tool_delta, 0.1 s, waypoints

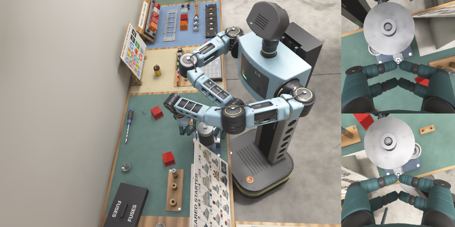R 60 1167 724, -30 95 10, 34 1 94, 2, tips 19 -9 109, 19 9 109, -19 7 109, -19 -7 109. L -76 1168 745, 29 95 -10, -34 1 -94, 2, tips 19 9 109, 19 -9 109, -19 -7 108, -19 7 108. Base. Camera 2124, -13 80 59, 99 16 0

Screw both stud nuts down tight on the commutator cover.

R502509500516500447506t500497500i500502500m500503500r500497500 L501509500516500447506t500503500i500498500m500497500r500502500 B500500500
